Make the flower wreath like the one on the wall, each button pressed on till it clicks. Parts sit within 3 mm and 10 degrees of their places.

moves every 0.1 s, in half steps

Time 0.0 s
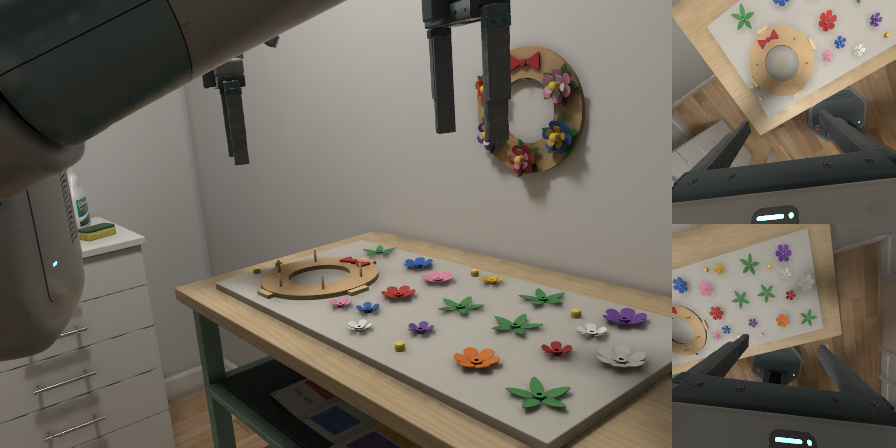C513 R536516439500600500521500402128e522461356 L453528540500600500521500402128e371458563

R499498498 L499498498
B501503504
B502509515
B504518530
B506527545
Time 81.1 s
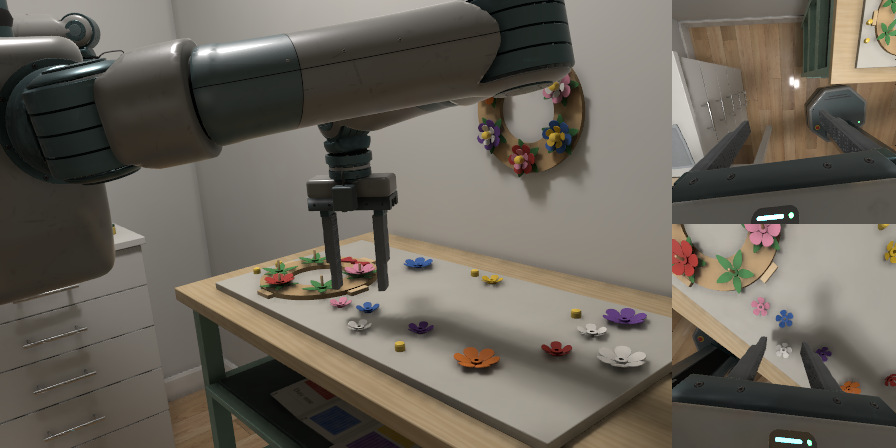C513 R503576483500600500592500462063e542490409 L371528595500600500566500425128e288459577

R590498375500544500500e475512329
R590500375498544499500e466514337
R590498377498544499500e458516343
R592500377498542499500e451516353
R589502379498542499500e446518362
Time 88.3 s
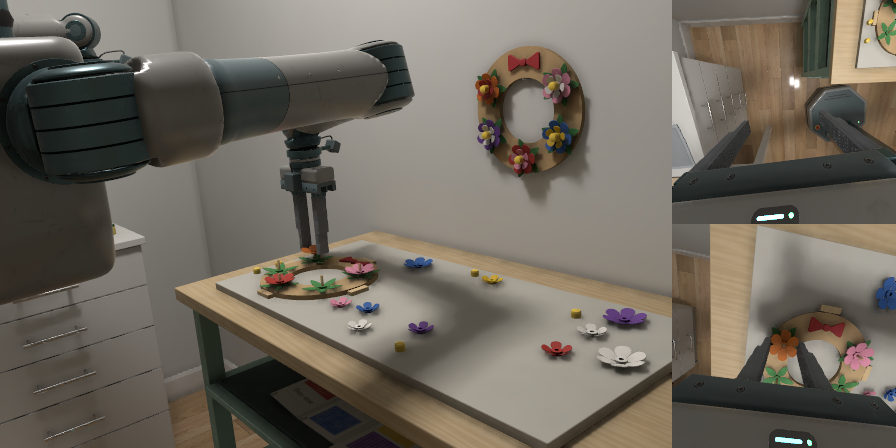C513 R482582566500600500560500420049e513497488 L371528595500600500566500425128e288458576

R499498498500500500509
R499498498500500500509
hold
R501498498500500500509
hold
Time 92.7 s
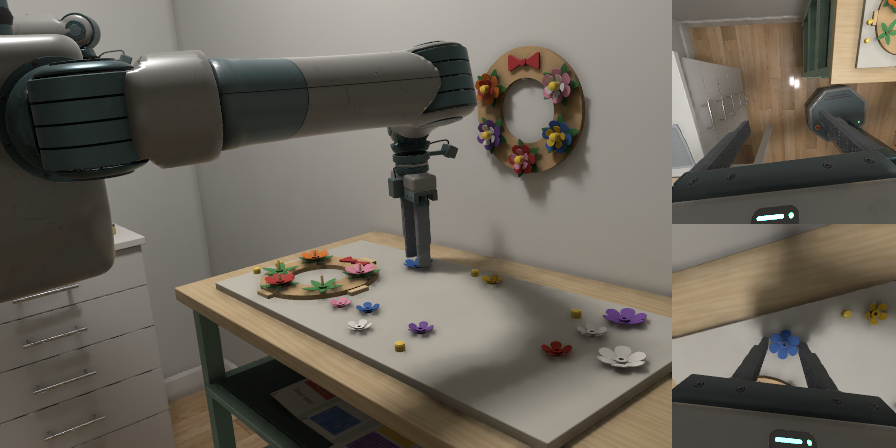C513 R532588548500600500521500402057e530501464 L371528595500600500566500425128e288458577

R499512496500500500497
hold
R499502496500500500497
hold
hold
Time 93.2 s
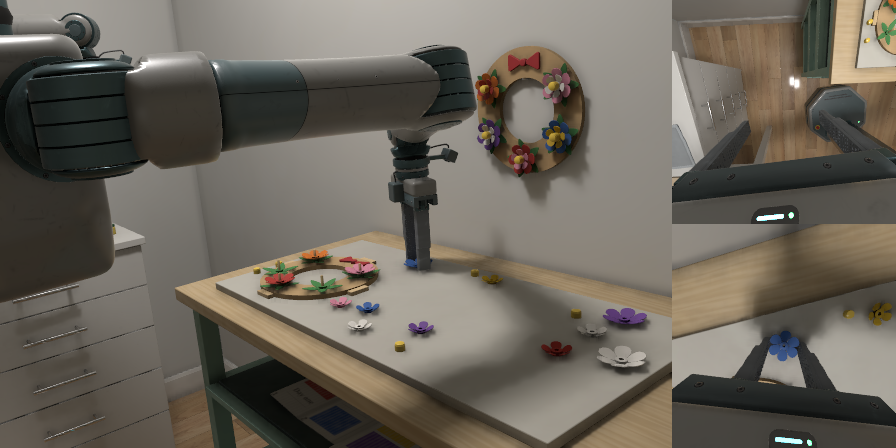C513 R532589548500600500521500402052e530502464 L371528595500600500566500425128e288458577

hold
R501484498500500500497
R497464497500500500496
R484432491
R465414479
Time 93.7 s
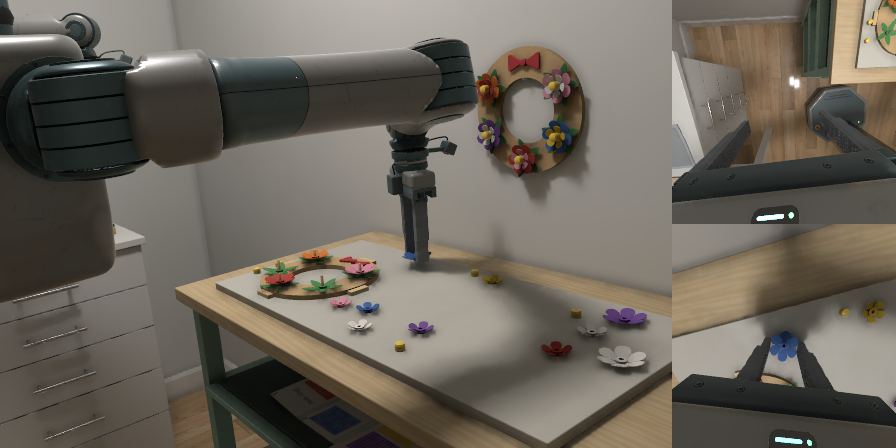C513 R531584547500600500521500402049e531499464 L371528595500600500566500425128e288458577

R433422461
R402444445500500500497e515454463
R381472432499500502496e513462464
R370488427499500502509e512474468
R366496426499500502497e506480479
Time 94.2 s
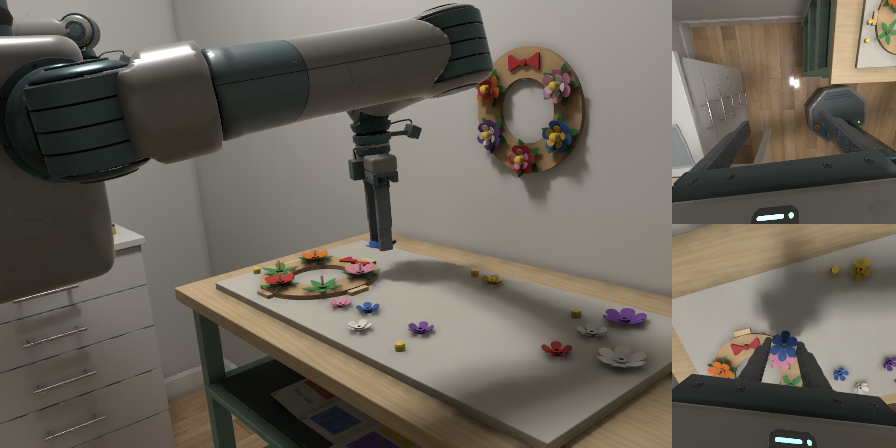C513 R512575537501600501521500402046e534490456 L371528595500600500566500425128e288458577

R364498425e503488489
R370502427
R377508431
R404518446
R433524461
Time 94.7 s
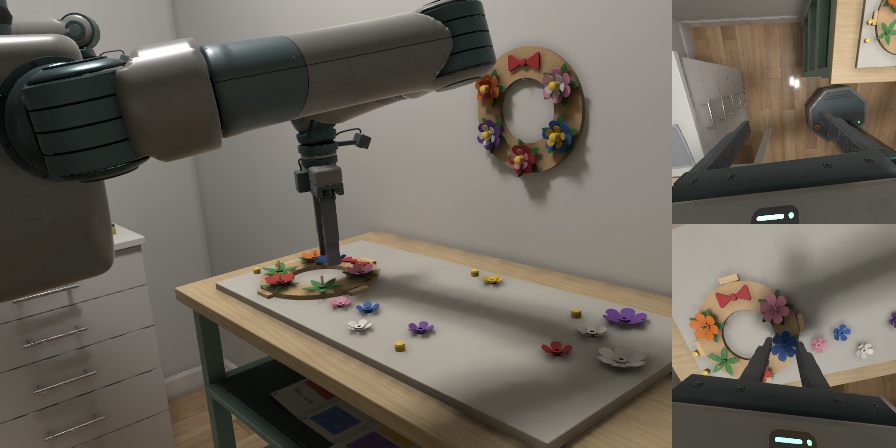C513 R489576524501600501521500402044e534488455 L371528595500600500566500425128e288458577

R463522478499500502497
R483512488499500502496
R494504494499500502509
R499500496500500500497
hold
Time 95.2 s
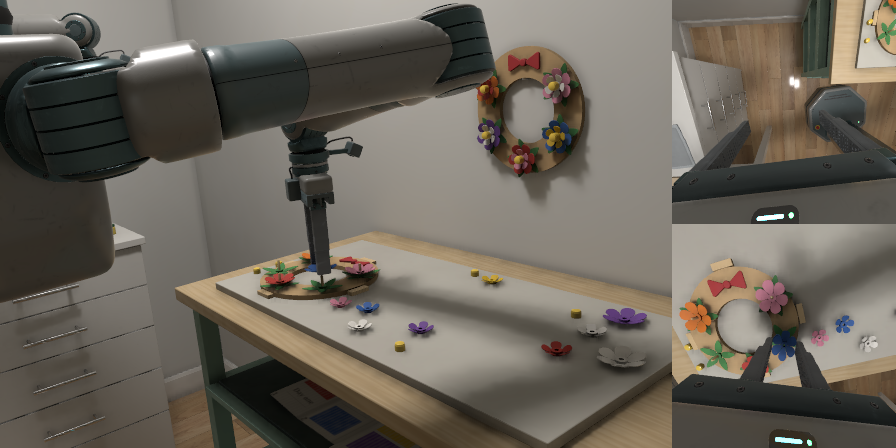C513 R485579522500600500521500402042e534490455 L371528595500600500566500425128e288458577

R501498498500500500500
R501498498500500500496
R501498498500500500509
R499498498500500500497
R499498498500500500509
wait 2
R501502498500500500509
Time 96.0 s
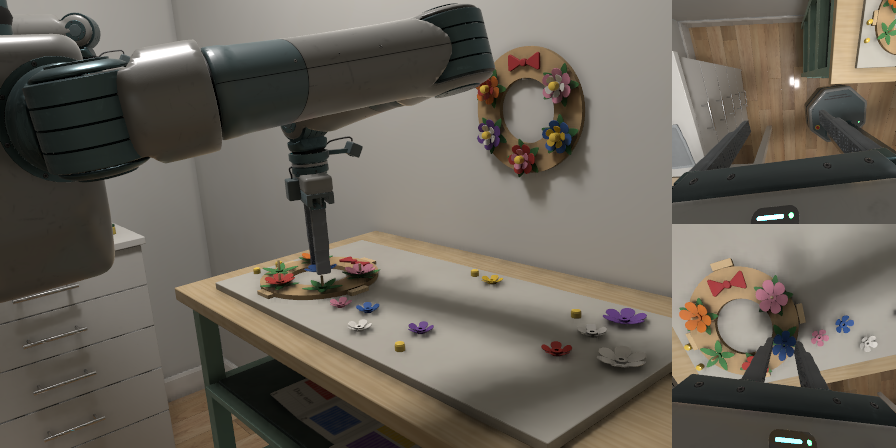C513 R485579522500600500521500402040e534490456 L371528595500600500566500425128e288458577

R501504498
R501508498
R501510498
R499512498
R499512498
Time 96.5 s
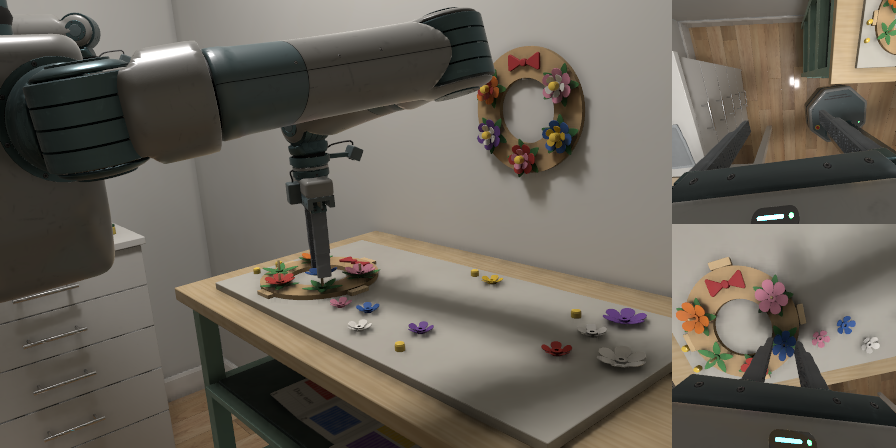C513 R486580522500600500521500402040e534491456 L371528595500600500566500425128e288458577

R499510498
hold
hold
hold
R501500498502500501509
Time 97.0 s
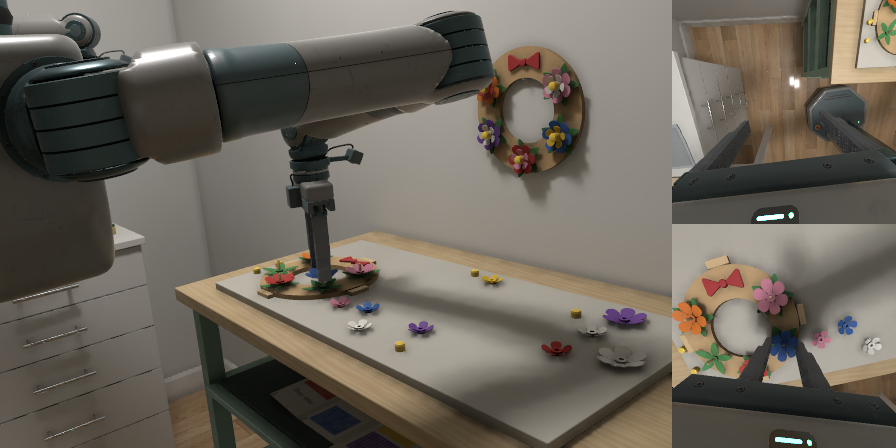C513 R485582522500600499521499402046e534492456 L371528595500600500566500425128e288458577

R501498498502500501509
R501498498502500501509
R501498498500500500509
R501498498500500500509
hold
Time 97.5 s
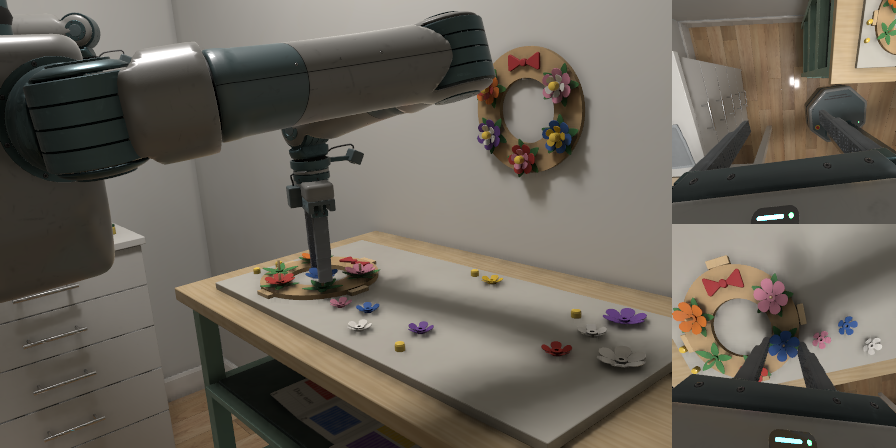C513 R486582522500600500521500402053e534492456 L371528595500600500566500425128e288458577

R499498498500500500509
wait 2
R499504498
R499512498500500500509
R501518498
R501518498
